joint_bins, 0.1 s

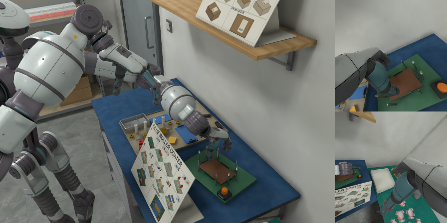R joints 105 38 -60 109 70 -106 61, 637 -106 645, 0 0 -100, 100 0 0, 119, tips 21 -14 152, 30 130 154, 6 130 155. L joints 73 33 -74 78 32 -94 101, 818 263 140, 1 0 -100, -52 -86 0, 84, tips 21 -6 154, 30 -110 155, 6 -110 155. Torso joints 560. Base. Camera 1058 -808 1118, -34 76 -56, 92 38 -6

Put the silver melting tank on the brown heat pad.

128 128 128 128 128 128 128 255 128 128 128 128 128 128 128 128 128 126 135 128 139 128 128 126 205 128 131 128 128 125 128 128 125 128 128 128 128 128
